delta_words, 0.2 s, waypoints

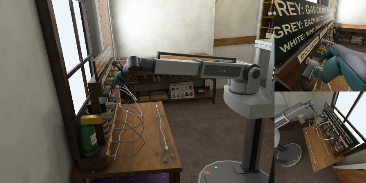R -180 373 1125, -62 78 -3, -6 -1 100, 9, tips 15 28 121, 15 71 123, 7 33 75, -8 29 67, -17 31 60. Base. Camera 798, -3 34 94, 100 8 0

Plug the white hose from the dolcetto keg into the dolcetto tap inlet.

R right 4 down 1 ccw 2 open 1t500498501i500499500m499501505r499501506l500501509 B500500500
